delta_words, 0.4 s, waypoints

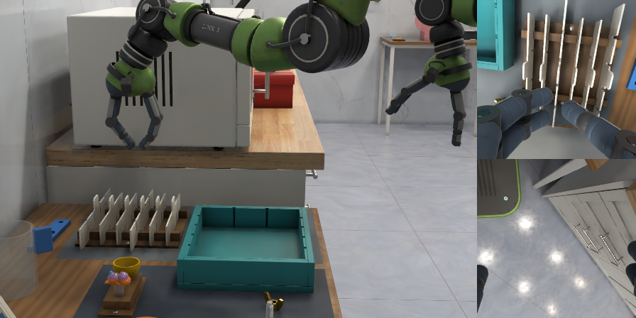R 387 280 1364, -28 94 19, -77 -34 54, 126, tips 0 -75 146, 12 74 147, -12 74 147. L -189 290 1234, 7 100 0, -100 7 3, 9, tips 0 13 145, 12 -12 147, -12 -12 147. Base. Camera 470, 0 25 97, 100 -1 0

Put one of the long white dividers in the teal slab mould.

R up 1 near 2 tipaway 0i500500500m500500500 L right 6 down 114 tipaway 0 open 1t500500500i500499500m500499500
